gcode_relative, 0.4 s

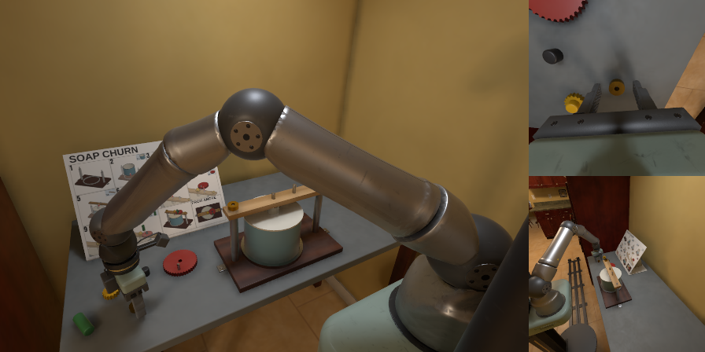R 421 489 822, 0 0 -100, -97 -25 0, 54. Camera -114 441 1401, 78 -41 -47, -46 -89 1

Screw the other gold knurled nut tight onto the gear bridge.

G91 G1 X-0.1 Y0.1 Z-6.3 A0.0 B0.0 C0.2 S54.1
